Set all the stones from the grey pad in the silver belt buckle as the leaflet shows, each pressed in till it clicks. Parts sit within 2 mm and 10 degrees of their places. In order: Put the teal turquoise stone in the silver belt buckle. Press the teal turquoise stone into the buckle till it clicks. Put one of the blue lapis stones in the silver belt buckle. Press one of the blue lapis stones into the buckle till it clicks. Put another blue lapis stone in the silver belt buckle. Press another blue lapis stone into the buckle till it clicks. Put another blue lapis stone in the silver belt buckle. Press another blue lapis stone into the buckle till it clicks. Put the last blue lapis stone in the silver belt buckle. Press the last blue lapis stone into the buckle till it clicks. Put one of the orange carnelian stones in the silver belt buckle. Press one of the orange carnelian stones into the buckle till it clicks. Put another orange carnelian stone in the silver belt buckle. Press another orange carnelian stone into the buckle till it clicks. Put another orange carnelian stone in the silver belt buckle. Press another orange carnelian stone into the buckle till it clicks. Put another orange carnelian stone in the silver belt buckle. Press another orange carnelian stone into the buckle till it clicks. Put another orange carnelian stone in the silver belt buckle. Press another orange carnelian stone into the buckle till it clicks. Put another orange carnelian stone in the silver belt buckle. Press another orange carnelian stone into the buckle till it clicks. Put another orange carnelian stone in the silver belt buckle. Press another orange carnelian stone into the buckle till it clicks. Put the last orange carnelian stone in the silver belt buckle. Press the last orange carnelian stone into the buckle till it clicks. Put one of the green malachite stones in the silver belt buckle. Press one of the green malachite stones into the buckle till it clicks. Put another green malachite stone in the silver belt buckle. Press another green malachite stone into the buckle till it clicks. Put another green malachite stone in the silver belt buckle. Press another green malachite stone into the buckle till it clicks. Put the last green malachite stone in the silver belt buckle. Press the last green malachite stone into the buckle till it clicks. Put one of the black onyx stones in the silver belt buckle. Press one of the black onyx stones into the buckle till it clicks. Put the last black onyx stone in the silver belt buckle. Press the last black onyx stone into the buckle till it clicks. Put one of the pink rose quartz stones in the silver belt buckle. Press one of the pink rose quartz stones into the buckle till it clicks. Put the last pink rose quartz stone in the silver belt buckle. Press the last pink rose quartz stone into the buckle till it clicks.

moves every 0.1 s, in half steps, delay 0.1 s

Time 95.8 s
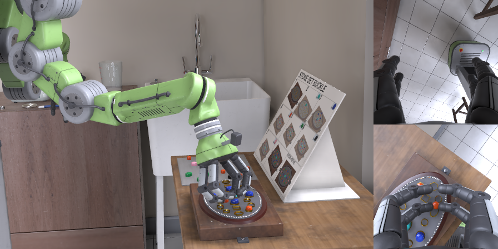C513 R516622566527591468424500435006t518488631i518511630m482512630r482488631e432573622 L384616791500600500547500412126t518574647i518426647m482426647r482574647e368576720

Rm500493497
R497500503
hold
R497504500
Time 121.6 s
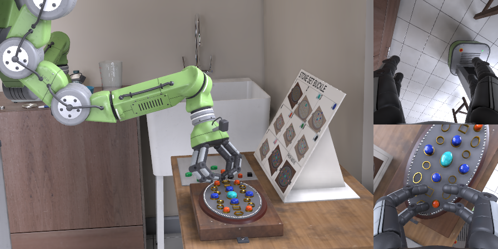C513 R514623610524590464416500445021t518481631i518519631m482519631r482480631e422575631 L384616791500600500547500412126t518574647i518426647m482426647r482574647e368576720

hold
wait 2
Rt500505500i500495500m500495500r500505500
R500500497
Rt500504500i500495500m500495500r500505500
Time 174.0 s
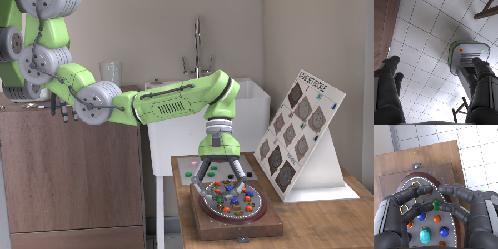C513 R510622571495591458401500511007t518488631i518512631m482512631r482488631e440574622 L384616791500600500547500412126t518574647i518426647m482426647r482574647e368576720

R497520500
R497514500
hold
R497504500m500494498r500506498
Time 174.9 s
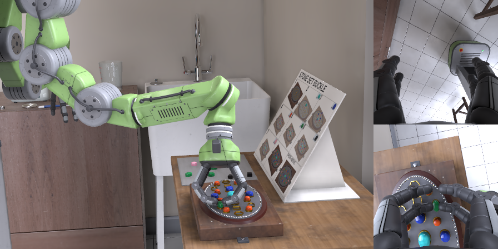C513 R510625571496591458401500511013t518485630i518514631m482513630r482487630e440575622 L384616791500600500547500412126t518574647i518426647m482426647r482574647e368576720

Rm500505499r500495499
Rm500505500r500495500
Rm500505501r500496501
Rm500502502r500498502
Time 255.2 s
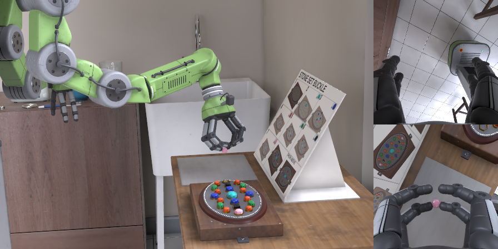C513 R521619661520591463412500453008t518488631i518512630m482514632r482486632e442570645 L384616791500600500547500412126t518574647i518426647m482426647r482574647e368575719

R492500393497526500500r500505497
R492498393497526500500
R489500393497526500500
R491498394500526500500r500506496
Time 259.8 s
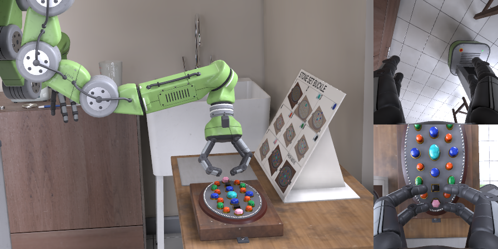C513 R517622614502591458400500494022t518481631i518519630m482520630r482481630e439572633 L384616791500600500547500412126t518574647i518426647m482426647r482574647e368575719

Rm500496500r500504500
Rt500503500i500495500m500496500r500504500
R497502497t500502500i500495500m500496500r500504500
Rt500503500i500495500m500496500r500504500
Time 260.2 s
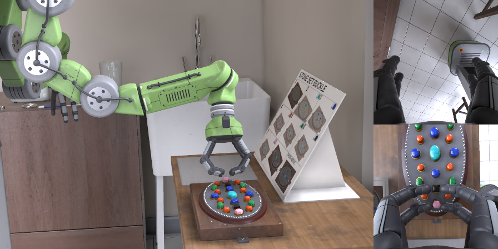C513 R517622614502591458400500495011t518486631i518513631m482515630r482486630e439572633 L384616791500600500547500412126t518574647i518426647m482426647r482574647e368575719

Rt500503500i500495500m500496500r500504500
R498502499t500503500i500495500m500496500r500504500
R498510499t500504500i500495500m500496500r500504500
R498518496t500504500i500495500m500496500r500505500
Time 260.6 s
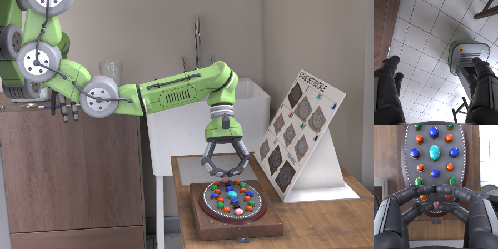C513 R517623614502591458400500494001t518490631i518507631m482511630r482490630e439572633 L384616791500600500547500412126t518574647i518426647m482426647r482574647e368575719

R498524493t500504500m500496501
R499532492t500504500r500505501
R499534492r500504501
R498534493497500503500t500503499m500496502r500504501
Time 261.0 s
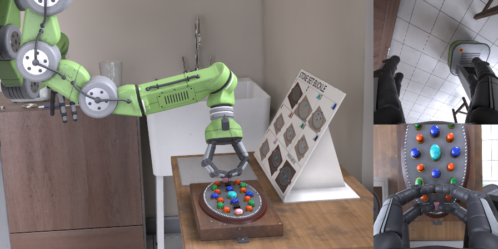C513 R517623613504591459400502494000t518493632i518506632m482512629r482491629e440572633 L383617792500600500547500412126t518574647i518426647m482426647r482574647e368575719

Rm500496502
Rm500497502
R495530493i500498499m500502503r500500502
R495522493t500496500i500504500m500505503r500495503
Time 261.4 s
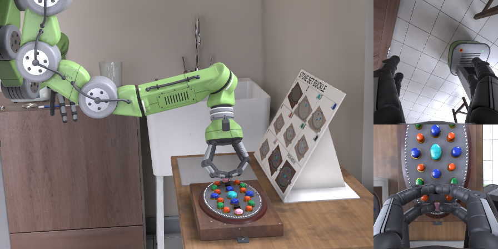C513 R518624613504591460400502494000t518494632i518506632m482513628r482491628e440572633 L383616792500600500547500412126t518574647i518426647m482426647r482574647e368575719

R494512495t500485500i500516500m500513503r500485503
R493496499490498502500t500479501i500523499m500518504r500479503
R489476507482494500500t500481499i500520499m500518503r500477504
R486460520474488497500m500509501
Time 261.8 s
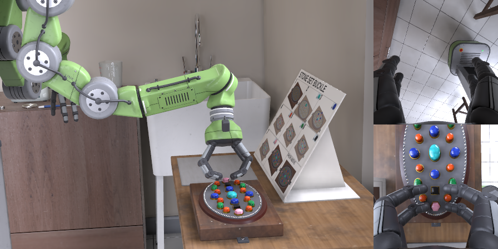C513 R517623613503589454400500492036t518474632i518526631m482528631r482474631e438572633 L385616791500600500547500412126t518574647i518426647m482426647r482574647e368575719

R476458532470484496500m500503500r500495500
R470470540467482496500
R469482544465482495500
R468492546467482493500
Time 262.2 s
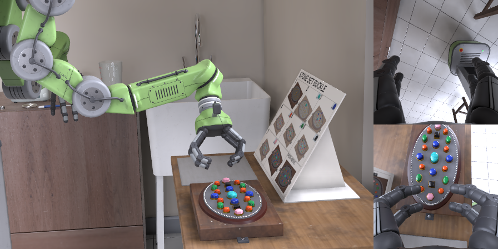C513 R512616621513576437402500480045t518469631i518531631m482531631r482468631e431572636 L384616791500600500547500412126t518574647i518426647m482426647r482574647e368575719

R468494546468482492500
R468496546469482490500
R466498545469482490500
R465500546469482490500
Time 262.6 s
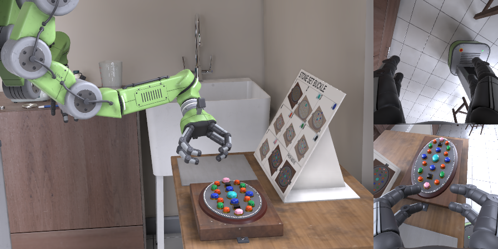C513 R506614630527559424406500467045t518469631i518531631m482531631r482468631e424574637 L384616791500600500547500412126t518574647i518426647m482426647r482574647e368575719

R465504546470484489500
R470510540470482489500
R476514532472484487500
R484516520476486488500
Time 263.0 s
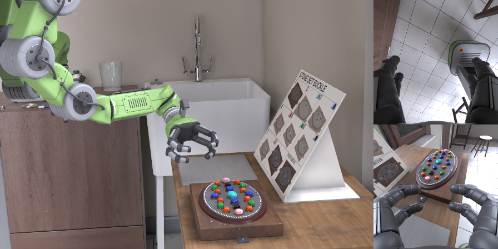C513 R500615639541539418410500455045t518469631i518531631m482531631r482468631e421575637 L384616792500600500547500412126t518574647i518426647m482426647r482574647e368575719

R491516511484490492500
R496510502493494497500
R498504499
hold
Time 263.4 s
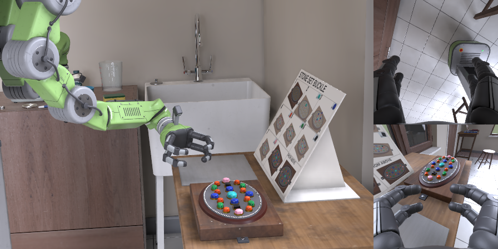C513 R499617641547531417413500451045t518469631i518531631m482531631r482468631e421577637 L384616791500600500547500412126t518574647i518426647m482426647r482574647e368575719

R498500499500500500500
hold
R500498497t500504500i500497500m500497500r500503500
R503496493506502502500t500507500i500495500m500495500r500505500
R507492485512502507500i500495500m500495500r500505500
R515492476520504511500i500495500m500495500r500505500
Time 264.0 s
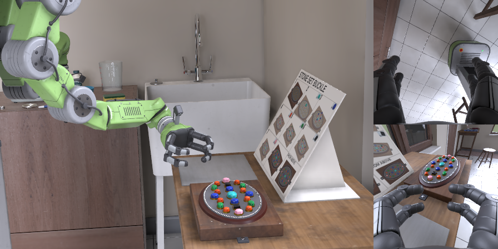C513 R500617639545535418412500452036t518475631i518527631m482527631r482472631e420576636 L384616792500600500547500412126t518574647i518426647m482426647r482574647e368575719

R522494466526504513500t500502500i500495500m500495500r500505500
R527496460529504516500i500495500m500495500r500505500
R530498457529504516500t500502500i500495500m500495500r500505500
R531500456530504514500t500502500i500495500m500495500r500505500
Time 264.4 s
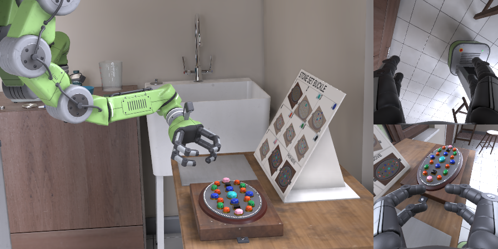C513 R505616632538555425411499455028t518477631i518521631m482521631r482478631e420575634 L384616791500600500547500412126t518574647i518426647m482426647r482574647e368575719

R531502456530504514500t500503500i500495500m500495500r500505500
R531502456530504514500t500504500i500495500m500495500r500505500
R531500456528504513500t500504500i500495500m500495500r500505500
R531502456531504512500t500504500i500495500m500495500r500505500
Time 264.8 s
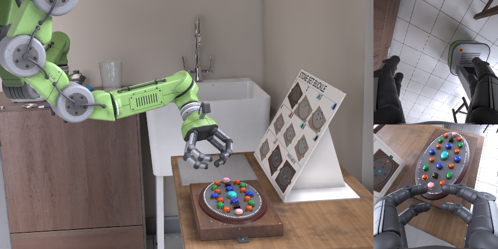C513 R512618623529573438410499457018t518481631i518515631m482515631r482484631e422574634 L384616791500600500547500412126t518574647i518426647m482426647r482574647e368575719

R530504457531502512500t500504500i500495500m500495500r500505500
R527506460530504514500t500504500i500495500m500495500r500505500
R522510466528504513500t500504500i500495500m500495500r500505500
R516510474524502509500t500504500i500495500m500495500r500505500
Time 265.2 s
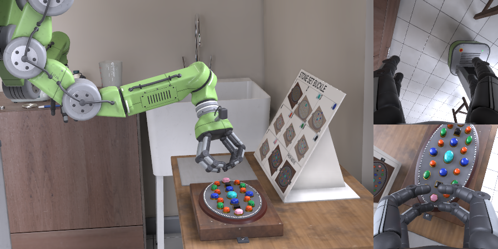C513 R518620616520587454408499460007t518486631i518510631m482509631r482490631e430573633 L384616791500600500547500412126t518574647i518426647m482426647r482574647e368575719

R507512485518502507500t500505500i500495500m500495500r500505500
R502506494t500505500i500496500m500496500r500505500
Rt500505500
R498498499t500505499r500503499
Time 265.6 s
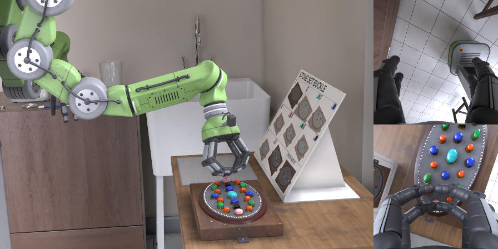C513 R519622614516591461408500461000t518492631i518506631m482507632r482494632e432572632 L384616791500600500547500412126t518574647i518426647m482426647r482574647e368575719

Rt500503498i500495497m500494497r500506497
R498500499i500495497
R498504499
R498508499
R500516497m500495497r500505497
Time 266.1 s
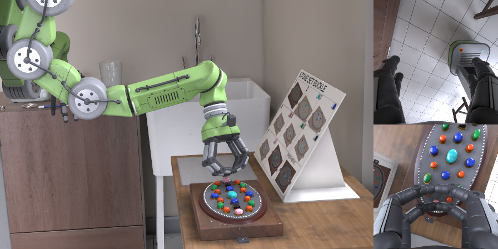C513 R519622614516590461408500461000t518493631i518505631m482506632r482494632e432573632 L384616791500600500547500412126t518574647i518426647m482426647r482574647e368575719

R499524494i500496498
R499532492t500502499m500496498r500504498
R500540490
R500538490t500501499i500497498r500503500
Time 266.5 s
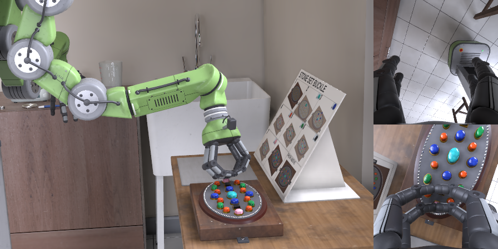C513 R519624614518590461408501460000t518493631i518505631m482507628r482494628e433573632 L384616792500600500547500412126t518574647i518426647m482426647r482574647e368575719

Rt500501498
hold
hold
R498524493t500501499m500496502
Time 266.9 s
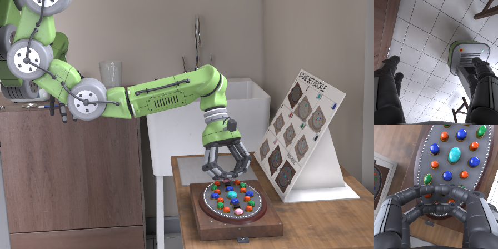C513 R520624614518591462408501460000t518492630i518505630m482507627r482494627e433573632 L383616792500600500547500412126t518574647i518426647m482426647r482574647e368575719

R497512495t500495501i500505500m500503504r500496504
R493492499490500500500t500485502i500518501m500516505r500483505
R489474507482498493500t500478502i500526501m500525504r500474504
R480460522473496489500t500482499i500522500m500524502r500474502
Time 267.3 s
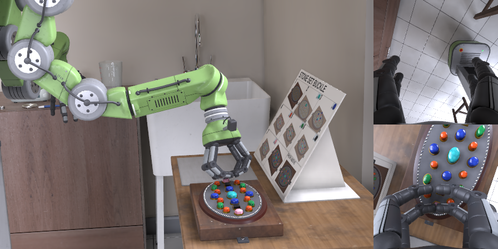C513 R519623614517590459408500460016t518482632i518514631m482515630r482486630e431573632 L384616791500600500547500412126t518574647i518426647m482426647r482574647e368575719

R468456539467496484500m500513500r500486500
R460468550464496484500t500497499i500505499r500495499
R459482554464496484500r500500499e462498503
R457492556464496484500m500499500r500501500
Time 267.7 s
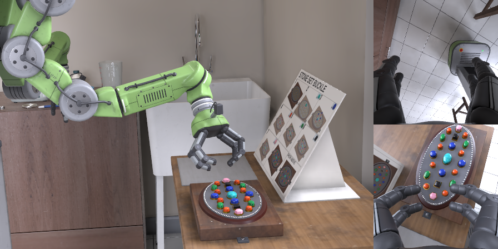C513 R513615621528576441410500457047t518468631i518531631m482532631r482468631e422574633 L384616791500600500547500412126t518574647i518426647m482426647r482574647e368575719

R457498556464496484500t500501500i500499500r500501500
R459500554465496482500
R459502554467496484500
R462508549467496484500
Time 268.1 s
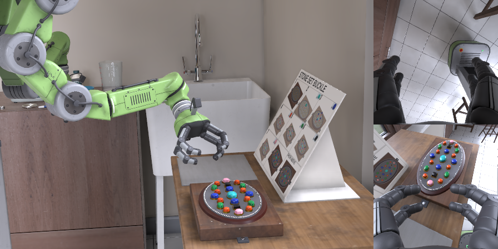C513 R505614633539555426411501454046t518469631i518531630m482531631r482468630e419574634 L384616791500600500547500412126t518574647i518426647m482426647r482574647e368575719

R467514540467496484500
R479518526473496486500
R489518514480498489500
hold
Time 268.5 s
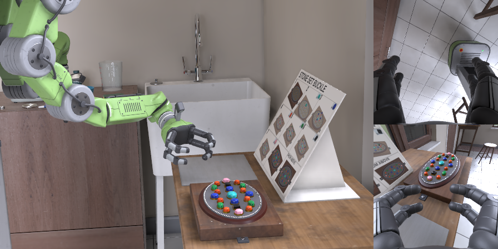C513 R499616640546534418413500451045t518469631i518531630m482531631r482468630e421576637 L384616792500600500547500412126t518574647i518426647m482426647r482574647e368575719

R498504499496500499500
hold
hold
hold
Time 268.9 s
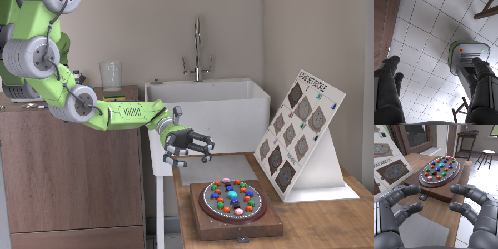C513 R499617640546530417413500451045t518469631i518531630m482531631r482469630e421576638 L384616791500600500547500412126t518574647i518426647m482426647r482574647e368575719

hold
hold
hold
hold
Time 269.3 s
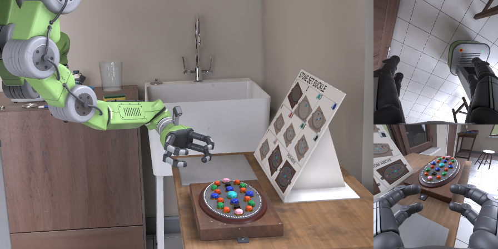C513 R499617640546530417413500451045t518469631i518531630m482531631r482469630e421576638 L384616792500600500547500412126t518574647i518426647m482426647r482574647e368575719

hold
hold
hold
hold
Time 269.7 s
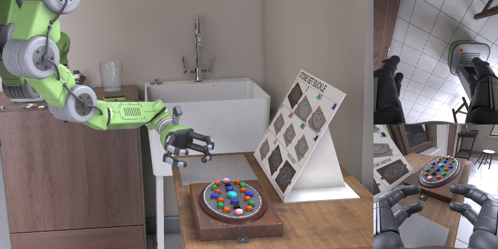C513 R499617640546530417413500451045t518469631i518531630m482531631r482469630e421576638 L384616791500600500547500412126t518574647i518426647m482426647r482574647e368575719

done
